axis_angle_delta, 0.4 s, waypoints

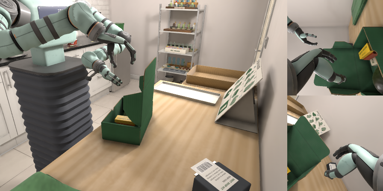R 569 -187 346, 26 6 -96, 89 38 26, 50, tips 13 8 104, 18 70 105, 4 71 105. L 446 -36 195, 74 24 -63, -58 70 -41, 55, tips 13 -7 105, 17 -74 106, 4 -74 105. Base. Camera 923 -770 528, -39 83 -41, 90 43 2

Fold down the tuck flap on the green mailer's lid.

right position: 5.8 8.3 0.9; rotation: 0.34 -0.39 -0.86 6.6; gripper: 5.0; thumb: 0.0 0.0 0.0; index: 0.0 0.0 0.0; middle: 0.0 0.0 0.0
left position: 3.0 -0.9 1.1; rotation: 0.71 -0.56 -0.43 26.5; gripper: 6.0; thumb: 0.0 0.4 0.0; index: 0.0 -0.1 0.0; middle: 0.0 -0.1 0.0
base: 0.0 0.0 0.0
